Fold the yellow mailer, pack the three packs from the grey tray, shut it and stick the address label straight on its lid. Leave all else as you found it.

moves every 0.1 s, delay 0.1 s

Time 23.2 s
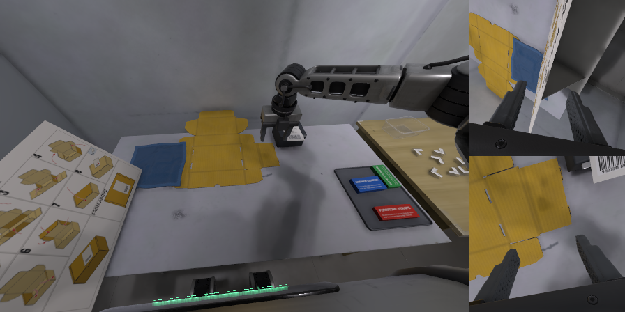C551 R533605351500600507600500501070e589532302 L366563284545583534413549495050e372544206 E495550

R467543515503501500500
R479527509
R493509503
hold
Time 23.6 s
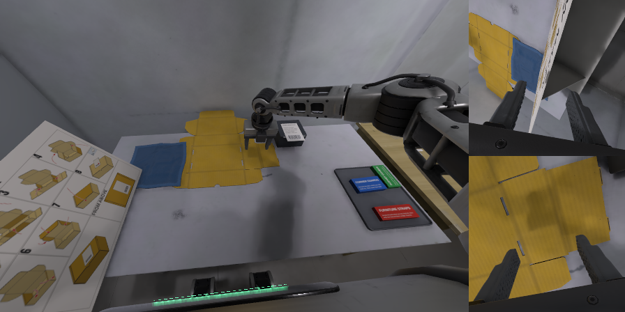C551 R522619356500600510600500500070e575541307 L366563284545583534413549495050e373544206 E495550

R500500500
B499500501
B490500504
B475500509
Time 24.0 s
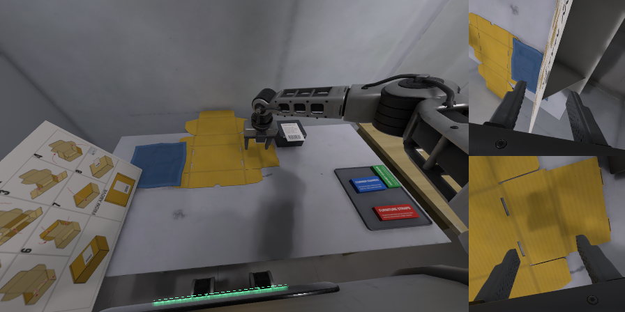C551 R522619356500599510600500500070e575541307 L366563284545583534413549495050e372544206 E495550

B461500514
B454499517
B455499516
B465499512
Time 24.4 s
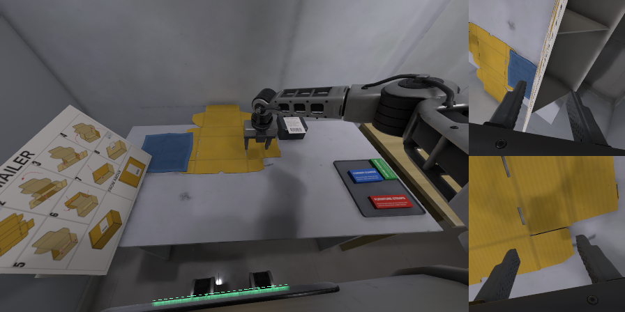C551 R522619357500599510600500500070e575541310 L366563284545583534413549495050e372544209 E495550

B481500507
hold
hold
hold
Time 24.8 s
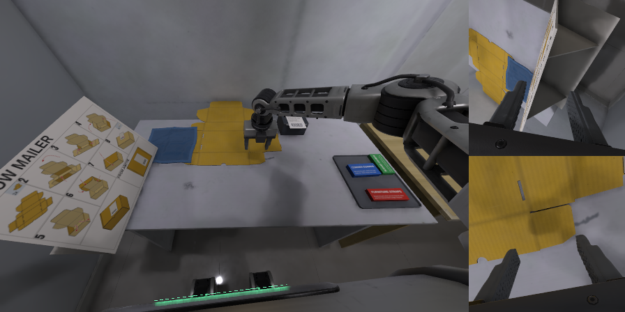C551 R522619357500599510600500500070e575541307 L366563284545583534413549495050e373544205 E495550

hold
hold
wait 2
L501500501
L502499504501501500500
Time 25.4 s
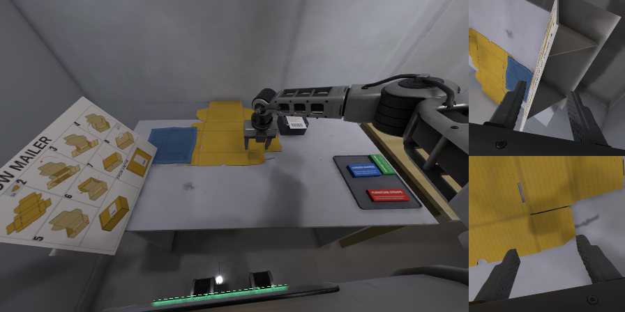C551 R522619357500599510600500500070e575541308 L366563284545583534413549495050e372544206 E495550

L505497509503501499500
L510494516504502498500
L514491522506503497500
L519489528508503495500
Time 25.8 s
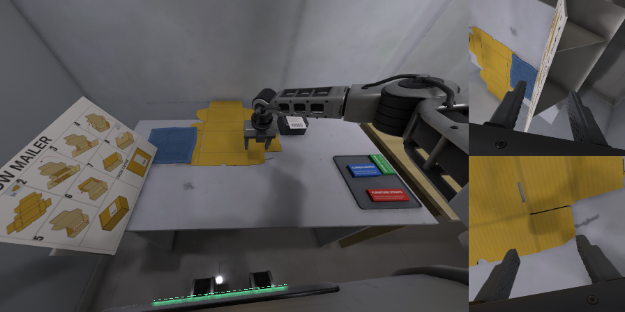C551 R522619357500599510600500500070e575541308 L368562288547581536414551498050e372543207 E495550

L523488532509503494500e495487511
L528486536510504493500
L534484540510504491500
L538482543510502488500
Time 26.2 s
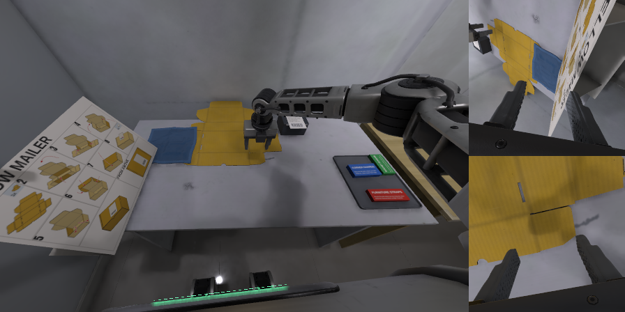C551 R522619357500599510600500500070e575541308 L379557301555571543419557510050e370539212 E495550

L541481544510501486500
L544481545509500484500
L547482546508498483500
L547484547506496481500
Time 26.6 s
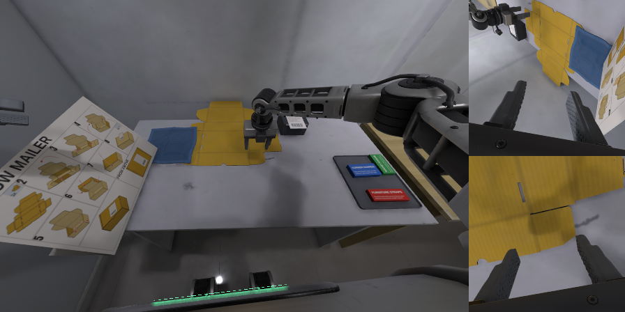C551 R522619357500599510600500500070e575541308 L397549320569552549432571520050e368533223 E495550

L546488546503493480500
L544494546499490479500
L541501546496488479500
L537509546492485480500
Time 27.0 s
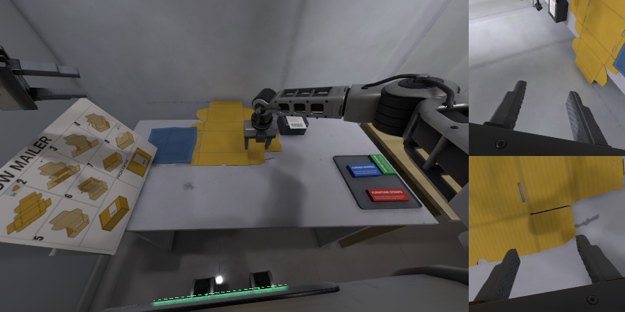C551 R522619357500599510600500500070e575541308 L417543340576529558453587518050e368528236 E495550

L532519545488482481500e509495539
L527529543484480483500e511493538
L521539542479477484500e514497540
L515547539475474484500e517502541
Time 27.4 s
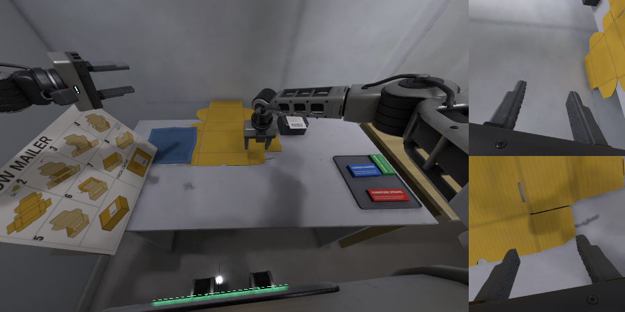C551 R522619357500599510600500500070e575541308 L432551359567521572478597492050e372525253 E495550

L510552536473471484500e521504542
L507555532471469483500e524505541
L505555527470467483500e528505541
L505552520470464482500e530508538
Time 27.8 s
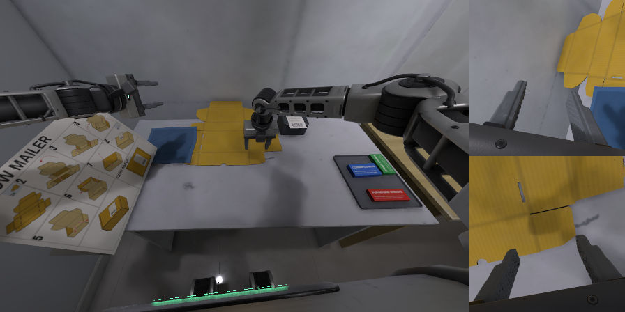C551 R522619356500599510600500500070e575541308 L437573375541539582513587452050e381526271 E495550

L508548513471463481500
L512545505472464481500
L517542497474465482500
L522539488475467485500
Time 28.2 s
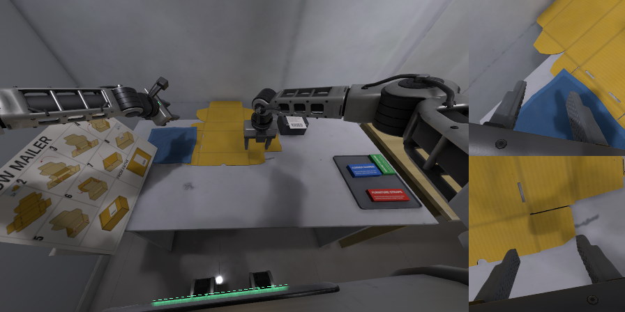C551 R522619356500599510600500500070e575541308 L441594381513567573563551441050e395531286 E495550

L526534482476470487500e534510522
L528530477477473489500e532508518
L529526474479476491500e529509514
L529521473480479493500e527509511
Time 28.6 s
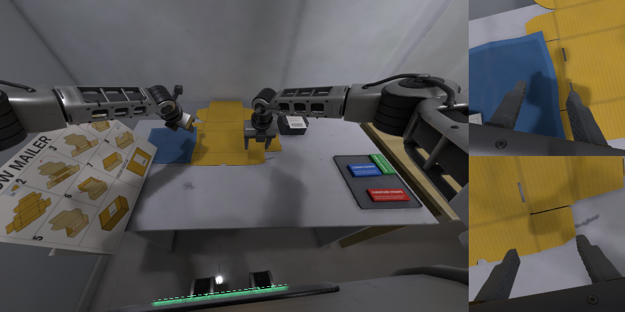C551 R522619356500599510600500500070e575541308 L451610374501589547592517466050e409536295 E495550

L527516474482482494500e524507509
L524512477485485496500
L520509480488489497500
L516506483490492498500
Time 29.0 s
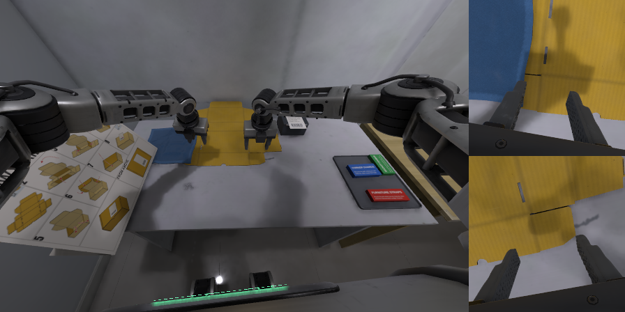C551 R522620357500599510600500500070e575541308 L463618363499598521600503491050e420540299 E495550

L511503489493494498500
L506502494
hold
hold
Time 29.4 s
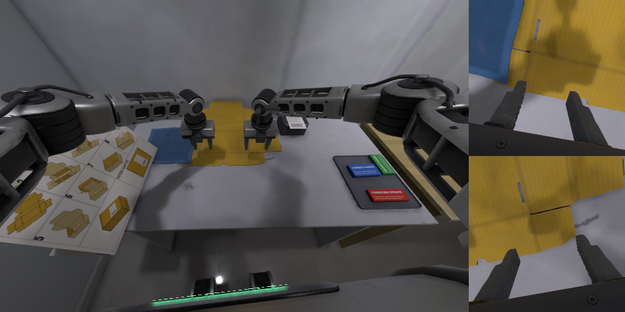C551 R522620356500599510600500500070e574541308 L468620357500599511600500500050e423542300 E495550

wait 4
L500500501
hold
hold
hold
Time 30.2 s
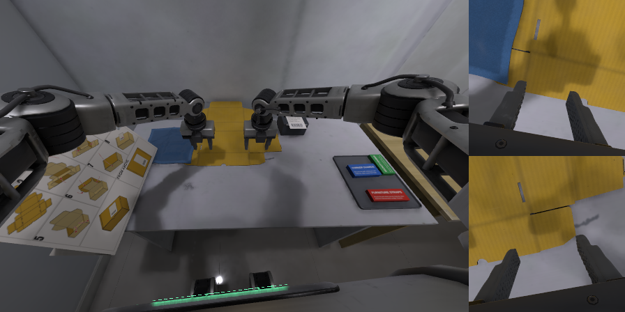C551 R522620357500599510600500500070e575541308 L468620357500599511600500500050e423542300 E495550

R499516501 L500516500500500500510
R499532501 L499532500499500500520
R499539501 L498539500
R498536502 L499536500
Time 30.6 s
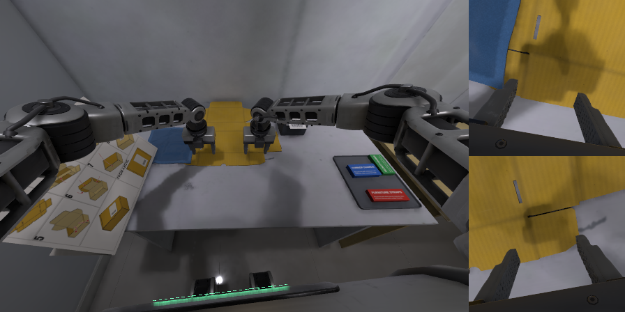C551 R522629357500599510600500500070e572545307 L468629357500600510600500500070e426546299 E495550

R499526501 L500526499e510513499
R500515500 L500516500
R501507500 L500506501
R501505497 L500505498
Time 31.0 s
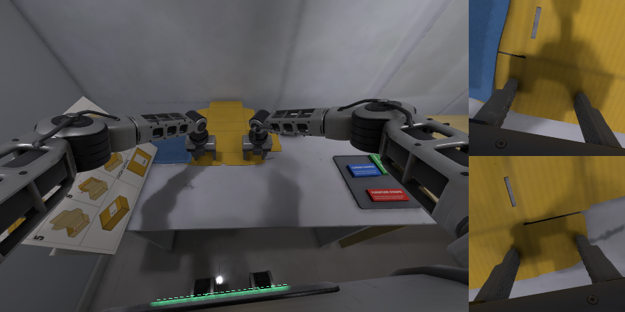C551 R521637358500599511600500500070e568552308 L468637358500599510600500500070e430552299 E495550

R502505486 L502505486
R504505472 L504505472
R506505463 L505505464
R507505464 L506505465499500500500
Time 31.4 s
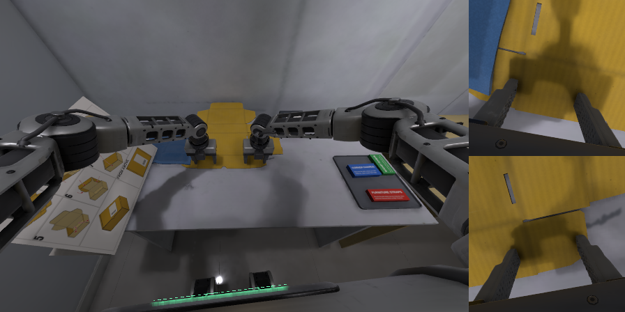C551 R522637351500599512600500500070e573550307 L469637351500599511600500500070e425551299 E495550

R512505473499501500500 L511505474e495497499
R516505481 L516505483e506500502
R520505486498501500500 L519505486498501500500e509502502
R521505487 L520505487e510503502
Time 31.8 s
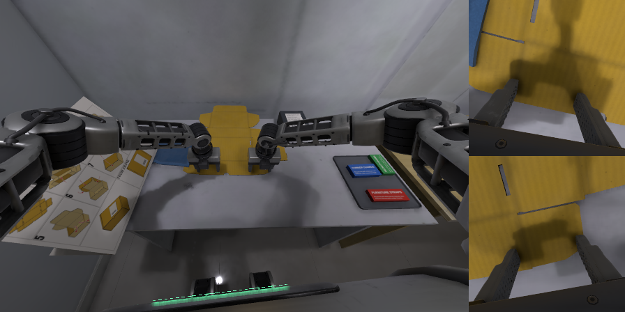C551 R527637341500599512600500499070e581549304 L473637342500599511600500500069e422549298 E495550

R521505486499501500500 L520505487499501500500
R522505485 L521505487499502500500
R522504485498501499500 L521505486
R521504487498501499500 L520505488
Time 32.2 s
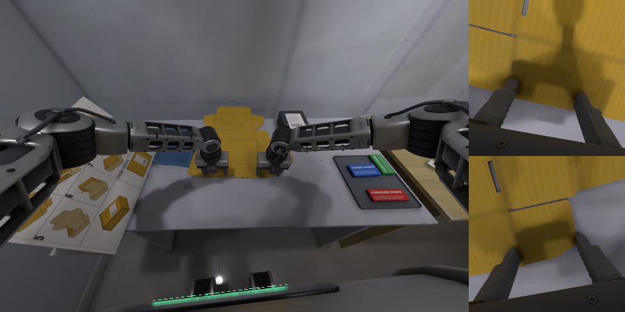C551 R533638336499599512600501498071e589548300 L480637338500599511600500498070e426549299 E495550

R514504491 L513505492
hold
hold
hold
R501494499 L500495499
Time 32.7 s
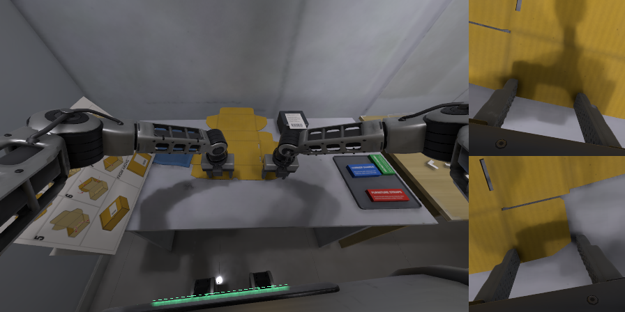C551 R538638333499599511600502497070e594547297 L485637335500599510600500497070e429550300 E495550

R500486500 L496487501
R499486502 L481487508498500498500
L465494510496501497500e475493495
L457499512495501497500
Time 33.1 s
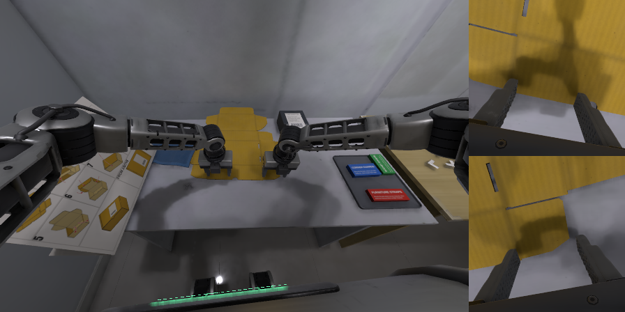C551 R538634333500599510600501497070e594545297 L482634336501600509600499497070e425548299 E495550

R500502502 L459500513495501497500
R501509511495501503500 L466509510495500497500
R502515520490501507500 L475516508496500497500
R501511516492500506500 L487513504
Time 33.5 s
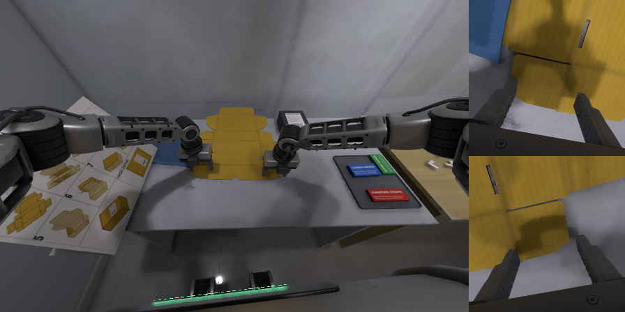C551 R539635335498600507600502497070e594546298 L465635341506600501600494496070e415548296 E495550

R499504505 L497504501
R493501501 L505502500
R490501500 L510501500
R491497500 L510498499
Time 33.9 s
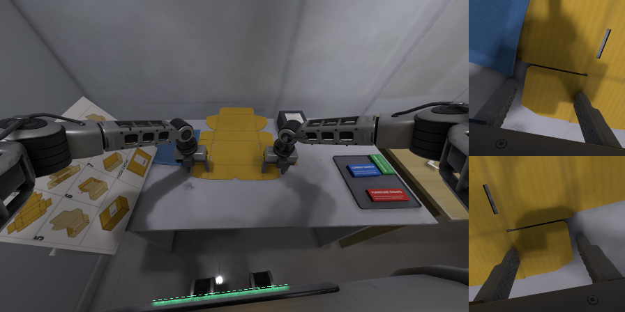C551 R538638339493600500600507496070e591548299 L462637342507600499600493496071e415550295 E495550

R496493500 L505494499
R496488500 L505489500
R495486500 L506485500
R493485500 L508484499
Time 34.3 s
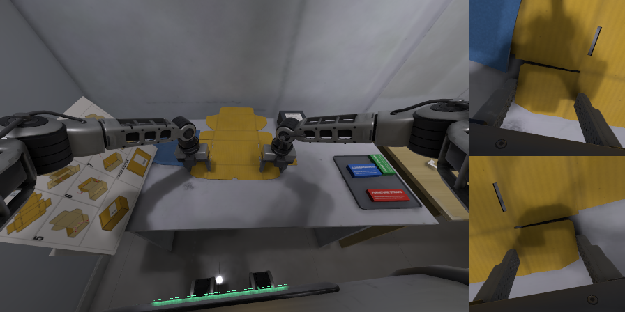C551 R537635339494600500600506496071e591547299 L464635342506600499600494496071e415549295 E495550

R493485500 L508485499e500489503
R500491499 L501492500
R509501499 L492501500
R510515500e502503498 L491515500
